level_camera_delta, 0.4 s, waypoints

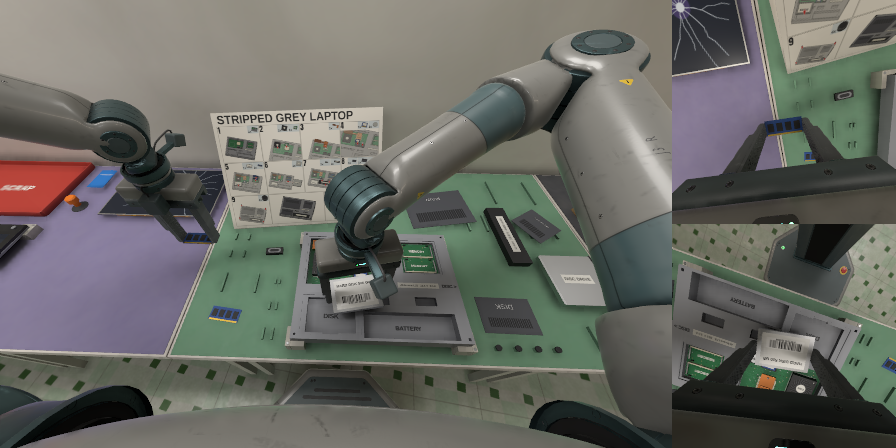R 40 472 200, 4 100 -1, -99 4 -15, 99. L -317 455 326, 0 100 -1, 100 0 -4, 66. Base. Camera 559, 0 78 62, 100 0 0

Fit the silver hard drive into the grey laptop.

R448510465501520500488 L500500500500500500488 B500500500
